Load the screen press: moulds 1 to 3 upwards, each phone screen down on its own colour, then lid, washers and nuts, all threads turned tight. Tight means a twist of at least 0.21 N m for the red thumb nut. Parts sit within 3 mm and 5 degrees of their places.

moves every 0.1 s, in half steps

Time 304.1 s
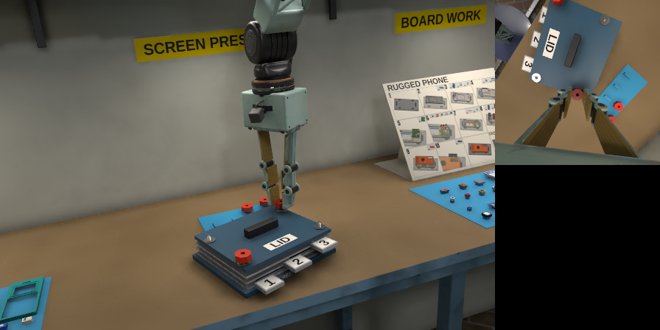C519 R508592478500600500430500572029e543426401

R500500503500586500500
R500500503500586503500
R500500503501588501500
R500500503501588499500
R500500503501586499500
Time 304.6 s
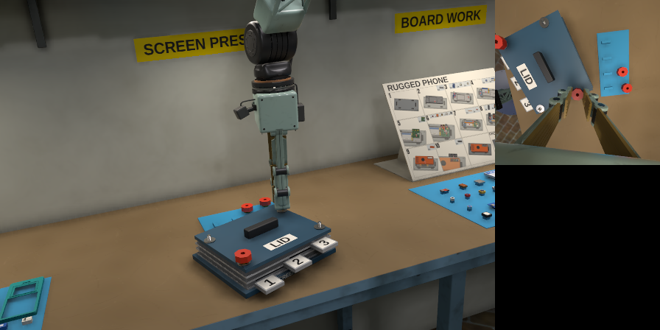C519 R508592478500600500501500600029e543426401

R500500503500586500500
R501500501501588501500
R501500501500588500500
R501500501500586500500
R501500501500586500500
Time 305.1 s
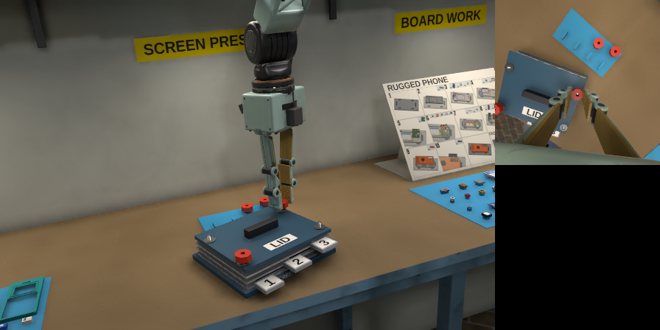C519 R508592478500600500571500570029e543426401

R501500501500586500500
R501500501500588500500
R501500501500588500500
R501500501501586499500
R501500501501586499500
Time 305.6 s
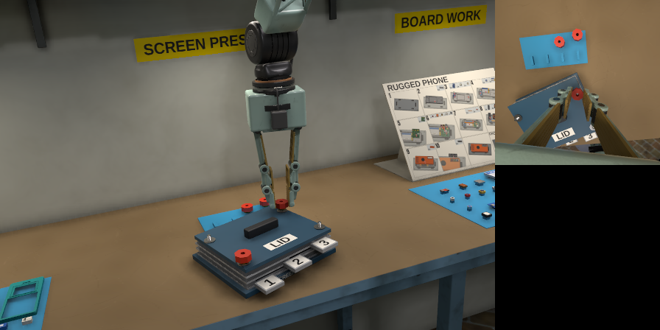C519 R508592478500600500600500500029e544426401

R501500501500586500500
R501500501500588500500
R501500501500588500500
R500500500500586500500
R500500500500586500500
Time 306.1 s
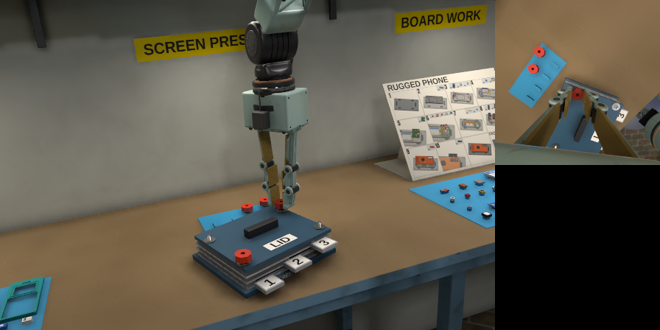C519 R508592478500600500571500430029e544426401

R500500500500586500500
R500500500500588500500
R500500500500588500500
R500500500500586500500
R500500500500586500500
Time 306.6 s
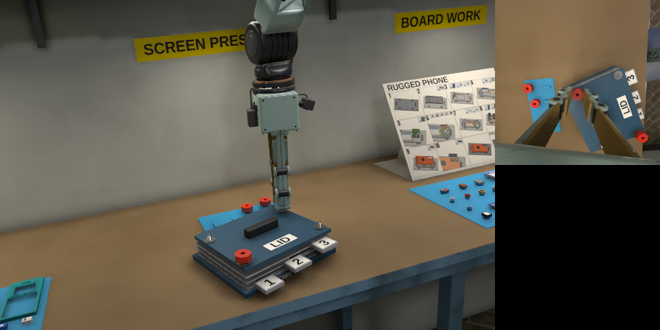C519 R508592478500600500501500400029e544426401

R500500500500586500500
R500500500500586500500
R500500500500588500500
R500500500500588500500
R500500500500568500500
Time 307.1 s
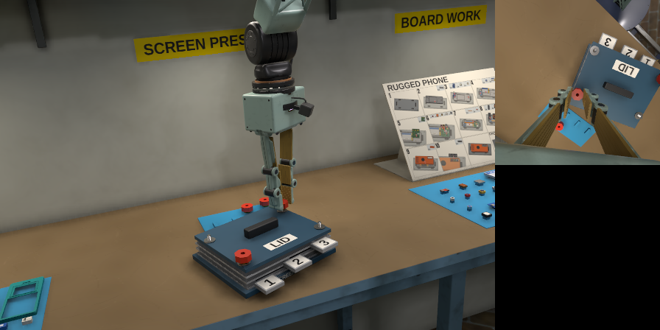C519 R508592478500600500430500428029e544426401

R500500500500534500500
hold
hold
R500500500500500500510
R500500500500502500508
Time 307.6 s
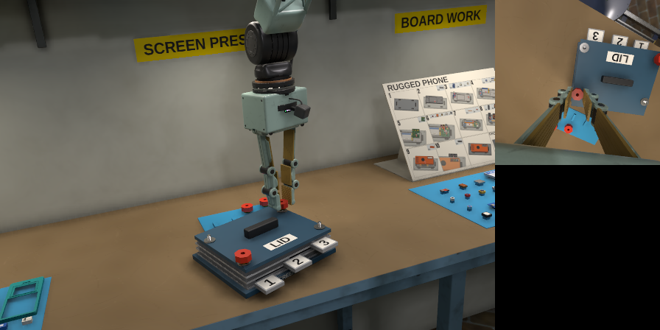C519 R508592478500600500420500440029e544426401

hold
R500500500500500500500
R500500500500494500500
R500500500500466500500
R499500501500436500500
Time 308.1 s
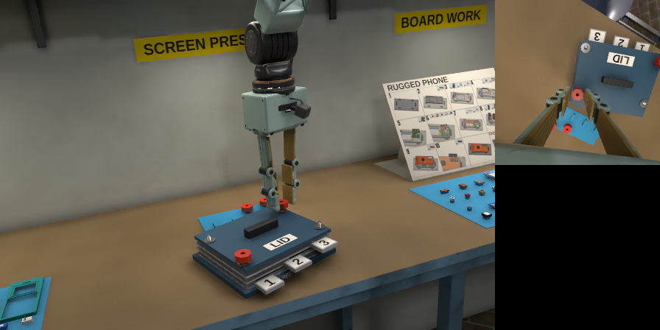C519 R508592478500600500425500433037e544426401

R499500501500418500500
R500500500500416500500
R500500500500416500500
R500500500500416500500
R500500500500416500500
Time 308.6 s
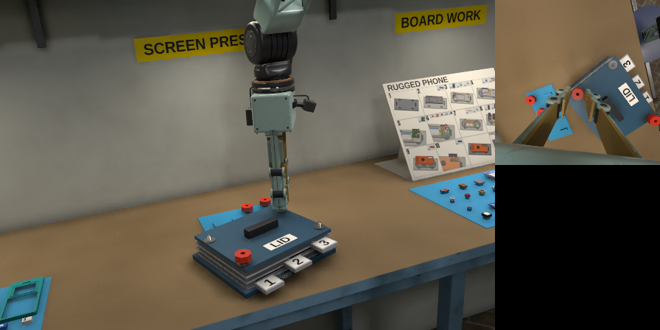C519 R508592478500600500490500400037e543426401

R500500500500416500500
R500500500500416500500
R500500500500416500500
R500500500500416500500
R500500500500416500500
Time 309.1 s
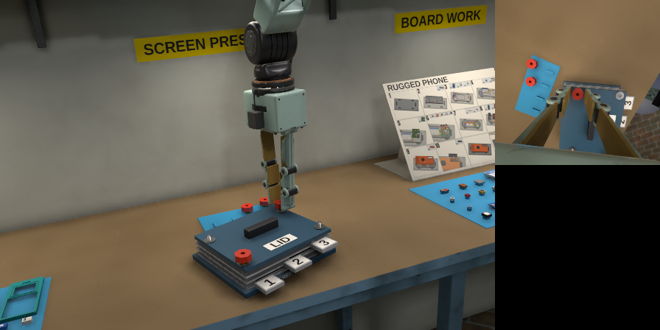C519 R508592478500600500561500421037e543426401

R500500500500416500500
R500500500500416500500
R501500501500416500500
R500500500500416500500
R500500500500418500500
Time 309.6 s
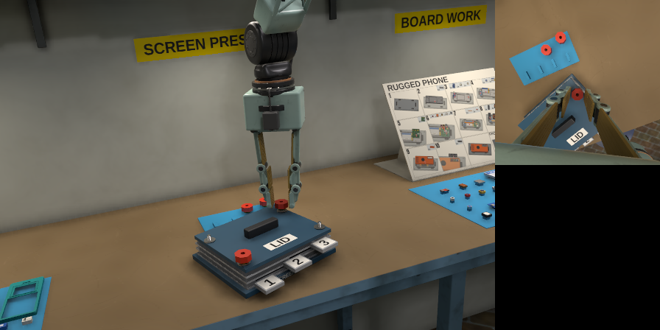C519 R508592478500600500599500485037e544426401

R500500500500418500500
R500500500500416500500
R500500500500416500500
R500500500500416500500
R500500500500416500500
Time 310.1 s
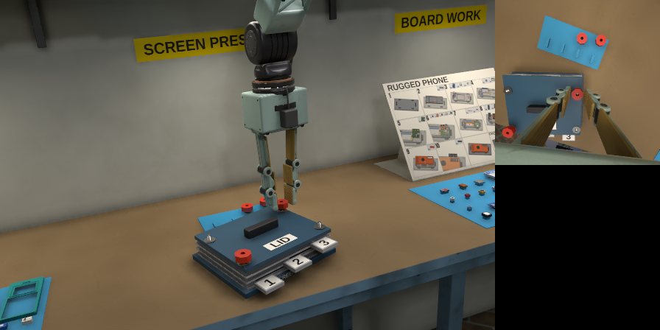C519 R508592478500600500583500556037e544426401

R500500500500416500500
R500500500500416500500
R500500500500416500500
R500500500500416500500
R500500500500418500500
